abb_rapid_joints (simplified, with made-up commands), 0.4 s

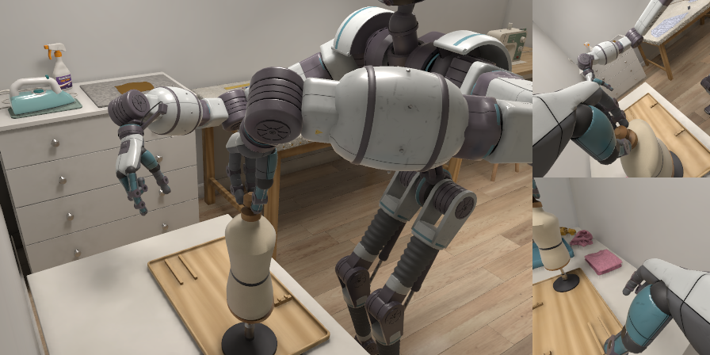R joints 75 27 -41 80 84 -76 -2, 788 -39 206, -35 35 -87, 70 71 0, 60, tips 21 3 153, 22 112 154, 9 55 93. L joints 130 63 -102 92 132 -76 -64, 678 330 387, 0 -2 -100, -3 100 -2, 19, tips 22 -37 153, 33 -77 154, 7 -76 154. Torso joints 493. Camera 977 1015 833, -38 -79 -48, -91 42 3
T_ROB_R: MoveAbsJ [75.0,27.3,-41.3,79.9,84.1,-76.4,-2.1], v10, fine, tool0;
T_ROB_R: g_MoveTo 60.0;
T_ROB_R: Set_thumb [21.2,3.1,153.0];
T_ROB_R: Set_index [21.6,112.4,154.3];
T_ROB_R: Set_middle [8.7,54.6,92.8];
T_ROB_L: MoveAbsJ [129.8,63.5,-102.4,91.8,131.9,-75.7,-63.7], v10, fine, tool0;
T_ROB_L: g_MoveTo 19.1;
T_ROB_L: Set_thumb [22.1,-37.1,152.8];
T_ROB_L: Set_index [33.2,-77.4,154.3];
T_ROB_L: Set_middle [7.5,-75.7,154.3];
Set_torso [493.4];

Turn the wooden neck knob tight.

T_ROB_R: MoveAbsJ [74.5,27.2,-41.4,79.3,84.1,-76.1,-2.5], v10, fine, tool0;
T_ROB_R: g_MoveTo 60.1;
T_ROB_R: Set_thumb [20.6,3.0,153.1];
T_ROB_R: Set_middle [8.7,54.0,92.3];
T_ROB_L: MoveAbsJ [128.5,61.8,-102.7,89.8,133.0,-78.7,-68.9], v20, fine, tool0;
T_ROB_L: g_MoveTo 4.2;
T_ROB_L: Set_thumb [24.4,-69.9,140.7];
T_ROB_L: Set_index [30.7,-60.4,148.3];
T_ROB_L: Set_middle [7.4,-60.0,147.4];
Set_torso [496.7];
